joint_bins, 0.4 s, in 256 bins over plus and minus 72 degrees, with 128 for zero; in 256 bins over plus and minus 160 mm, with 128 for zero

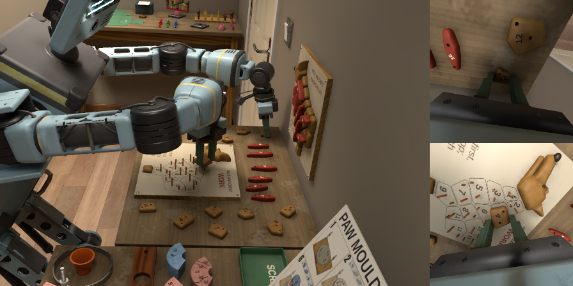R joints 134 16 -100 90 103 -83 120, 513 -29 51, 0 0 -100, 73 69 0, 36. L joints 124 18 -99 41 94 -78 19, 731 231 19, 18 -1 -98, 7 100 0, 34. Torso joints 349. Camera 465 -1131 695, 6 88 -47, 100 -4 6

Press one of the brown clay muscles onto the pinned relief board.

126 129 127 129 126 131 130 0 128 128 128 128 128 128 128 58 128
